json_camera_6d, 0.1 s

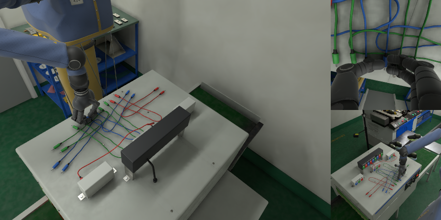R -381 41 1098, -10 67 74, -51 60 -61, 3, tips 0 -14 156, 15 11 159, -15 12 159. Base. Camera 887, 9 -66 -74
{"arm": {"position": [-0.381, 0.041, 1.098], "rotation": [0.854, 0.437, -0.282, -0.511, 0.605, -0.611], "gripper": 0.003, "thumb": [0.000, -0.014, 0.156], "index": [0.015, 0.011, 0.159], "middle": [-0.015, 0.012, 0.159]}, "base": [0.000, 0.000, 0.000]}

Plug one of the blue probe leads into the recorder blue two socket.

{"arm": {"position": [-0.382, 0.043, 1.100], "rotation": [0.854, 0.437, -0.283, -0.512, 0.604, -0.611], "gripper": 0.007, "thumb": [0.000, -0.016, 0.159], "index": [0.015, 0.014, 0.160], "middle": [-0.015, 0.014, 0.160]}, "base": [0.000, 0.000, 0.000]}
